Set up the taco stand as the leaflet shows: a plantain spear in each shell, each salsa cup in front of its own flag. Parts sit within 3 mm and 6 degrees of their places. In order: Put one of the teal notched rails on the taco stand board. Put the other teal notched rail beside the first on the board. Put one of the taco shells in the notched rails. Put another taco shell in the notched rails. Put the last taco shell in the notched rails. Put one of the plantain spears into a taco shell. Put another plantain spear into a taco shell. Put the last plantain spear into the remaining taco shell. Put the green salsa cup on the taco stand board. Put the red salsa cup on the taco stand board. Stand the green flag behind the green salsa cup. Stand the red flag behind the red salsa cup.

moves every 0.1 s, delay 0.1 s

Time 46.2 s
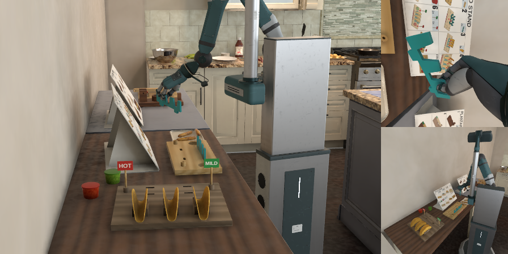C514 R471595766463575554418500443004t515536624i521554626m504556625e543470753

B447501483
B441501483
B437501482
B433501480
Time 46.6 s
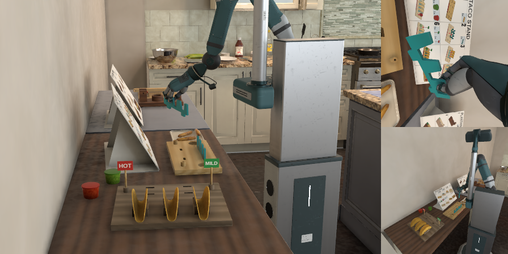C514 R480595751465575556415500447004t515536624i521554626m504556625e551470734

B431501479
B430502478
B429502478
B430501480
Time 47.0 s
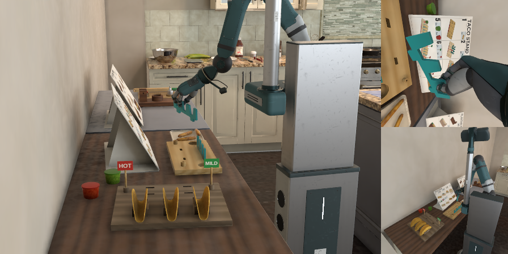C514 R490595729469575558412500453004t515536624i521554626m504556625e560470708

B432501481
B435501480
B439501481
B445501483
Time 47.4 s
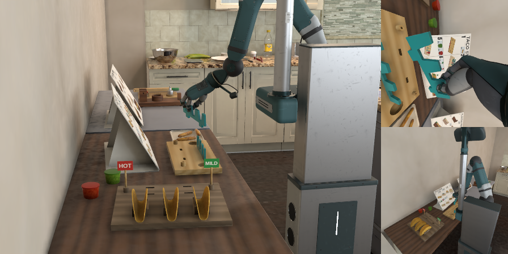C514 R499595707473575560409500458004t515536624i521554626m504556625e568470682

B450501485
B457501487
B464501490
B472501493
